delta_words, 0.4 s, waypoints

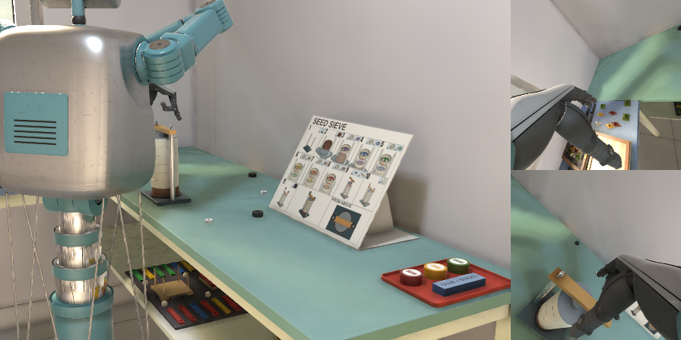R -293 245 1907, 0 100 0, 87 0 49, 69, tips 15 -12 123, 16 101 125, 6 44 74. L -751 174 2071, 0 100 0, -28 0 -96, 96, tips 15 12 123, 24 -106 124, 7 -106 125. Base. Camera 1273, 0 21 98, 100 0 0

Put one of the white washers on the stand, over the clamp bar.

R right 17 up 40 away 5 close 21t500517498i499489500m500500500 L right 1 up 1 cw 1t500500500i500500500m500500500 B500500500
